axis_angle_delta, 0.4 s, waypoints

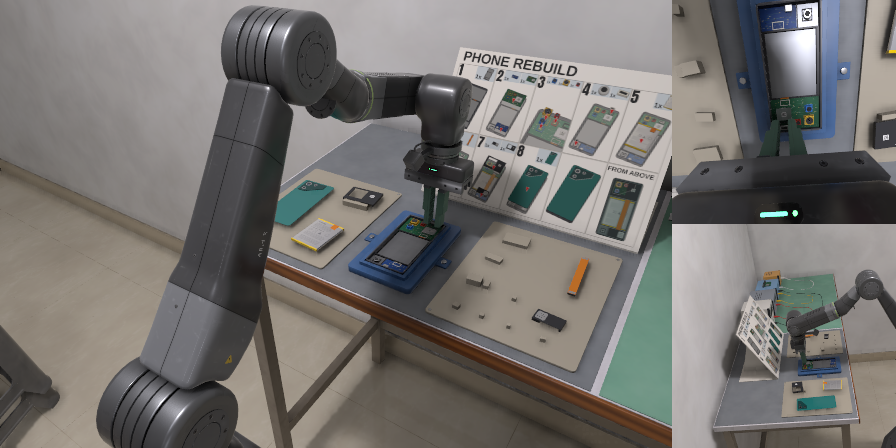R 637 -48 35, -10 0 -100, 0 100 0, 11. Base. Camera -126 -405 602, 65 50 -57, 58 -82 -6

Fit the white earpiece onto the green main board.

position: 0.0 0.0 -0.6; rotation: 0.12 0.99 -0.10 0.1; gripper: 0.9
base: 0.0 0.0 0.0
